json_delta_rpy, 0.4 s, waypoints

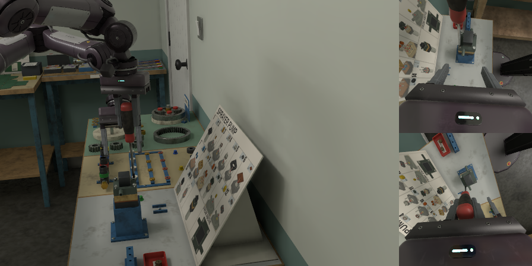R 482 87 295, 1 -1 -100, -96 29 -1, 29. L 455 166 188, 4 -57 -82, -100 -7 0, 78. Base. Camera 547 -1034 646, 9 94 -33, 99 -11 -3

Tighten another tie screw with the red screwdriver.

{"right": {"position": {"x": 0.8, "y": 0.2, "z": 8.2}, "rotation": {"roll": -0.1, "pitch": 0.3, "yaw": 6.5}, "grip": 0.00}, "left": {"position": {"x": 0.5, "y": 0.8, "z": -0.3}, "rotation": {"roll": 0.0, "pitch": 0.1, "yaw": 0.0}}, "base": {"forward": 0.2, "left": 0.0, "turn_left": 0.0}}
